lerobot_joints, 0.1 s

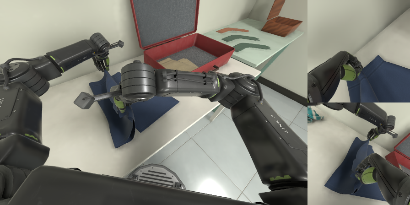R joints 84 -1 -74 115 57 -89 74, 311 167 160, -10 12 -99, 77 64 0, 0, tips 12 43 123, 19 58 125, 3 57 124, -13 53 122, -27 54 109. L joints 88 44 -89 69 -127 79 -109, 637 387 85, -5 4 -100, -73 -68 1, 0, tips 16 -51 119, 22 -56 124, 4 -56 125, -12 -53 122, -27 -55 110. Torso joints 296. Base. Head 8 52. Camera 101 11 498, 61 9 -79, 15 -99 0
{"right_j1.pos": 83.8, "right_j2.pos": -0.8, "right_j3.pos": -74.1, "right_j4.pos": 115.2, "right_j5.pos": 57.4, "right_j6.pos": -88.7, "right_j7.pos": 73.8, "right_grip.pos": 0, "right_thumb_x.pos": 12.3, "right_thumb_y.pos": 42.6, "right_thumb_z.pos": 122.7, "right_index_x.pos": 18.7, "right_index_y.pos": 57.9, "right_index_z.pos": 125.3, "right_middle_x.pos": 3.3, "right_middle_y.pos": 56.9, "right_middle_z.pos": 124.2, "right_ring_x.pos": -13.2, "right_ring_y.pos": 52.6, "right_ring_z.pos": 121.6, "right_little_x.pos": -27.4, "right_little_y.pos": 54.2, "right_little_z.pos": 109.3, "left_j1.pos": 88.1, "left_j2.pos": 44.1, "left_j3.pos": -88.7, "left_j4.pos": 69.3, "left_j5.pos": -126.9, "left_j6.pos": 79.3, "left_j7.pos": -109.2, "left_grip.pos": 0, "left_thumb_x.pos": 15.8, "left_thumb_y.pos": -51.2, "left_thumb_z.pos": 119.1, "left_index_x.pos": 22.4, "left_index_y.pos": -55.7, "left_index_z.pos": 124.1, "left_middle_x.pos": 4.2, "left_middle_y.pos": -55.6, "left_middle_z.pos": 124.5, "left_ring_x.pos": -12.5, "left_ring_y.pos": -53.0, "left_ring_z.pos": 121.6, "left_little_x.pos": -27.2, "left_little_y.pos": -55.0, "left_little_z.pos": 109.5, "t1.pos": 296.4, "forward.pos": 0.0, "left.pos": 0.0, "turn_left.pos": 0.0, "pan.pos": 8.5, "tilt.pos": 51.6}

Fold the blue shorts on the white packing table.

{"right_j1.pos": 84.0, "right_j2.pos": -1.1, "right_j3.pos": -74.1, "right_j4.pos": 115.2, "right_j5.pos": 57.4, "right_j6.pos": -89.0, "right_j7.pos": 74.1, "right_grip.pos": 0, "right_thumb_x.pos": 19.8, "right_thumb_y.pos": 72.7, "right_thumb_z.pos": 106.0, "right_index_x.pos": 20.0, "right_index_y.pos": 38.0, "right_index_z.pos": 116.4, "right_middle_x.pos": 4.3, "right_middle_y.pos": 48.1, "right_middle_z.pos": 120.2, "right_ring_x.pos": -12.9, "right_ring_y.pos": 51.3, "right_ring_z.pos": 121.1, "right_little_x.pos": -27.3, "right_little_y.pos": 54.2, "right_little_z.pos": 109.3, "left_j1.pos": 88.2, "left_j2.pos": 44.5, "left_j3.pos": -88.7, "left_j4.pos": 69.8, "left_j5.pos": -126.9, "left_j6.pos": 79.3, "left_j7.pos": -109.1, "left_grip.pos": 0, "left_thumb_x.pos": 19.1, "left_thumb_y.pos": -70.9, "left_thumb_z.pos": 107.4, "left_index_x.pos": 20.2, "left_index_y.pos": -41.1, "left_index_z.pos": 117.4, "left_middle_x.pos": 4.6, "left_middle_y.pos": -47.6, "left_middle_z.pos": 120.7, "left_ring_x.pos": -12.5, "left_ring_y.pos": -53.0, "left_ring_z.pos": 121.6, "left_little_x.pos": -27.1, "left_little_y.pos": -55.0, "left_little_z.pos": 109.5, "t1.pos": 296.4, "forward.pos": 15.6, "left.pos": -15.6, "turn_left.pos": 0.0, "pan.pos": 8.5, "tilt.pos": 51.6}
